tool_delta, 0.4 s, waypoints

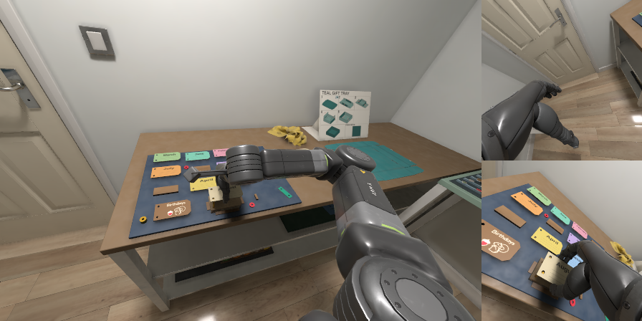R -14 397 343, 0 100 1, -28 -1 96, 53, tips 15 12 124, 24 80 125, 6 80 125, -10 43 56, -22 42 51. L -555 182 -104, 0 100 0, 61 0 -80, 96, tips 15 12 123, 21 -106 124, 4 -106 125, -13 -107 122, -28 -104 102. Base. Head -38 30. Camera 471, 7 61 79, 99 -11 0

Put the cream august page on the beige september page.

R500500504500501499485t501517498i500490499m499491498r500499500l501499501 L500500500500500500500 B500500500
